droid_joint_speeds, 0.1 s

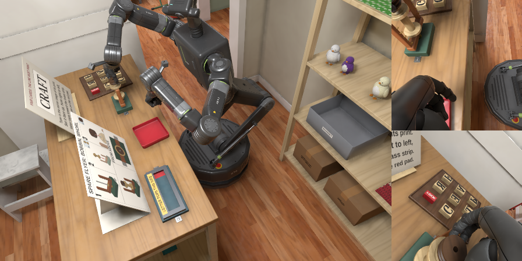R joints 138 9 -116 86 111 -109 148, 495 -96 989, 0 0 -100, 8 -100 0, 34, tips 10 22 123, 25 71 125, 6 70 125, -10 43 56, -22 42 51. L joints 87 48 -51 121 109 -103 17, 339 165 949, -39 23 -89, -37 85 38, 52, tips 15 -1 125, 15 -92 126, 6 -44 74, -10 -41 66, -21 -39 59. Torso joints 174. Base. Camera 631 1116 1852, -27 -60 -75, -87 49 -8

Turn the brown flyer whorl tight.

[0.03, -0.13, -0.19, -0.27, 0.36, -0.10, 0.34, 0.81, 0.006, -0.015, -0.001, 0.000, 0.000, 0.000, 0.000, 0.000, 0.000, 0.000, 0.000, 0.000, 0.000, 0.000, 0.000, 0.00, -0.01, 0.00, -0.01, 0.00, 0.00, 0.00, 0.45, 0.000, 0.000, 0.000, 0.000, 0.000, 0.000, 0.000, 0.000, 0.000, 0.000, 0.000, 0.000, 0.000, 0.000, 0.000, 0.000, 0.000, 0.000, 0.00]
